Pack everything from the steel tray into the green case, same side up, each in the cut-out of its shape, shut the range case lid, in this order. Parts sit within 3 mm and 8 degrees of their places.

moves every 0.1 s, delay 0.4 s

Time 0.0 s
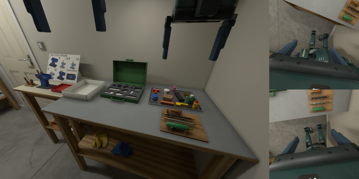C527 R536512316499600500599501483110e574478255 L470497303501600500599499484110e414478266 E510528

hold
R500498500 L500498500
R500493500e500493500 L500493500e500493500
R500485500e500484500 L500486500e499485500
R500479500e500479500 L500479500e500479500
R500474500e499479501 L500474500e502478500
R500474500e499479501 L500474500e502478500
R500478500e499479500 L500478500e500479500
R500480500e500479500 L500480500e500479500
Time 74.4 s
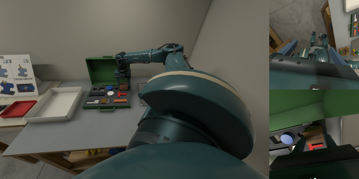C540 R480615393500600500600500502058e542542355 L417492227500600501549499587110e433473162 E440541

R500506500
R501506500
R500506500
R500505500
R500505500
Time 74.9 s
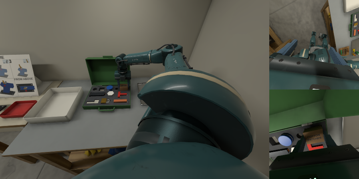C540 R480618393500600500600500502058e541543356 L417492227500600501549499587110e433473162 E440541

R500504500
hold
hold
R500500500500500500510
R501500500500500500507
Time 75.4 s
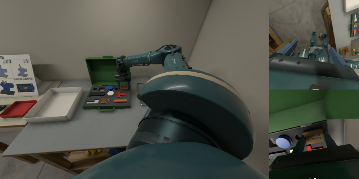C540 R481621393500600500600500502058e540543356 L417492227500600501549499587110e433473162 E440541

hold
hold
hold
hold
hold
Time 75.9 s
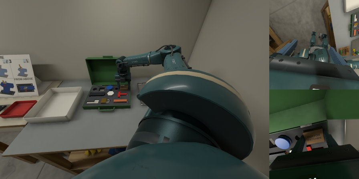C540 R481622393500600500600500502068e540543356 L417492227500600501549499587110e433473162 E440541

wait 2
R500498500
R500495500
R501487499
R505480498500501500497
R516480497500503500500
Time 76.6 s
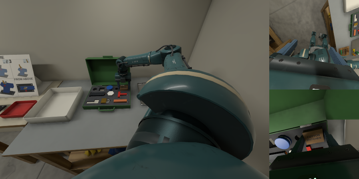C540 R481621393500600500600500502065e541543356 L417492227500600501549499587110e433473162 E440541

R528484495500504500489
R541490495500506500500
R550494497500507500485
R554497501500507500500
R553498507500507500492
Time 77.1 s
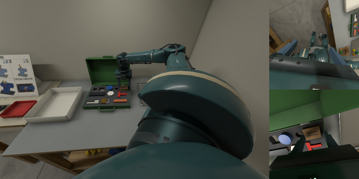C540 R485614392500600500600500500058e549542353 L417492227500600501549499587110e433473162 E440541

R550498515500508500500
R550498522499508500500e516502488
R548498526499508500500e510504491
R548498528500508499500
R547498528500507499500
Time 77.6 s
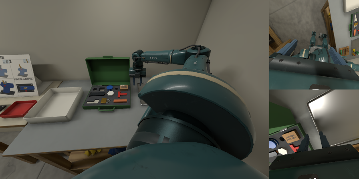C540 R511611393500600501599500487035e567541344 L417492227500600501549499587110e433473162 E440541

R547498529500507499500
R546499528501507500500
R541500525501507500500
R533503520501506499500
R521505513500503499500
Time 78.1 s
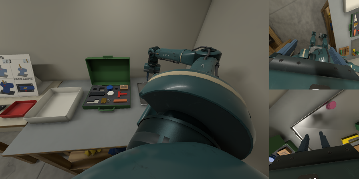C540 R537610406500600499596500473035e570542342 L417492227500600501549499587110e433473162 E440541

R510505507
R504503503500501500500
hold
hold
R499501500
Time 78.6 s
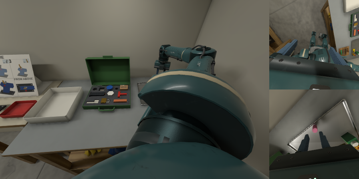C540 R554611416500600500593500464035e566541345 L417492227500600501549499587110e433473162 E440541

hold
hold
R500502500
R500506500
R499512499
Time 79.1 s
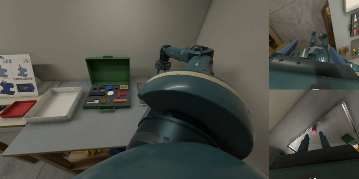C540 R554611417500600500593500463035e566542345 L417492227500600501549499587110e433473162 E440541

R499517499
R499519500
R500517500
R500512500
R500506500
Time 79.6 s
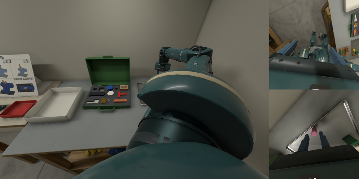C540 R554616417500600500593500464035e565542345 L417492227500600501549499587110e433473162 E440541

R500502500
hold
R500500500500500500480
hold
hold
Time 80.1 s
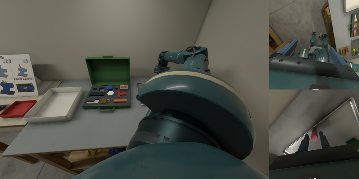C540 R554621417500600500593500464035e563542347 L417492227500600501549499587110e433473162 E440541

hold
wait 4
R500498500
R500495500
R497487498500499500500
R493481495
